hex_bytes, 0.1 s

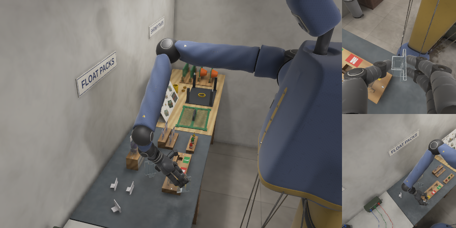R 86 963 1049, 65 75 12, 18 0 -98, 26, tips 0 -25 176, 15 23 178, -15 24 178. Base. Camera 1103, 1 50 87, 100 -3 0

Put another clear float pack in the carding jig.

85179B84F7477EC8D7ED3800800800800800800800800800800800800
